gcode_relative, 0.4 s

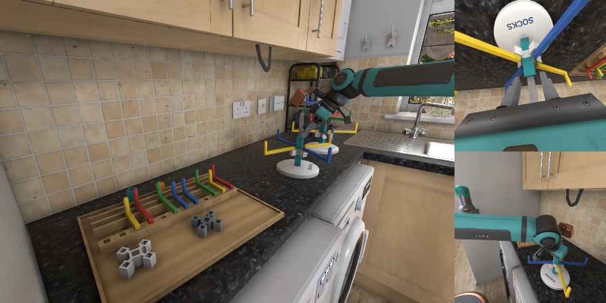R 730 50 158, 44 34 -83, -61 79 0, 39. Base. Camera 132 698 363, 85 -43 -31, -46 -89 -2

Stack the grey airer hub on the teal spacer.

G91 G1 X-34.1 Y2.2 Z54.3 A-1.0 B1.3 C-2.9 S39.2
